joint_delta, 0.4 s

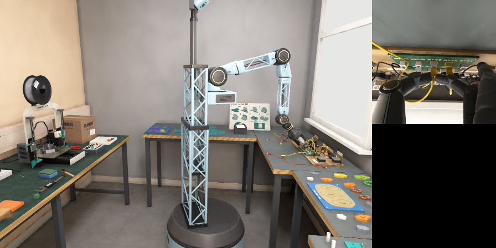R joints 1 69 -6 113 8 -45 -81, 751 -119 57, 66 -21 -72, 32 95 2, 6, tips 0 -17 159, 30 106 171, 0 12 161, -30 107 171. Torso joints 738. Base. Camera -506 -1774 635, 19 96 -21, 98 -19 0

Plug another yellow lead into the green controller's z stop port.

R500499500501501500500506t500499498i500518486m500505499r500516489 B500500500
